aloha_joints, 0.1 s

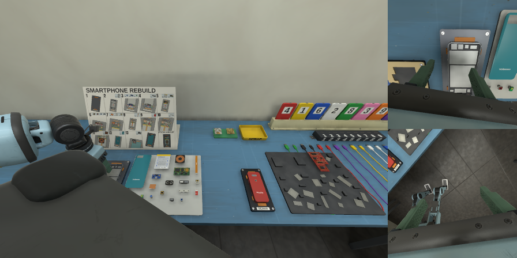R joints 21 117 14 124 120 -86 36, 335 -384 1142, 0 0 -100, 0 -100 0, 110. L joints 109 111 -109 126 78 -73 33, 242 515 887, 0 0 -100, 27 -96 0, 72. Torso joints 458. Base. Head 29 43. Camera 154 40 1380, 64 35 -68, 48 -88 0
[1.896, 1.931, -1.901, 2.205, 1.362, -1.283, 0.578, 0.66, 0.373, 2.043, 0.239, 2.171, 2.100, -1.505, 0.635, 1.00, 0.458, 0.000, 0.000, 0.000, 0.499, 0.751]

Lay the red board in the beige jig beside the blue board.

[1.895, 1.934, -1.901, 2.208, 1.361, -1.283, 0.579, 0.66, 0.377, 2.041, 0.237, 2.173, 2.099, -1.507, 0.635, 1.00, 0.458, 0.012, -0.032, -0.058, 0.499, 0.751]
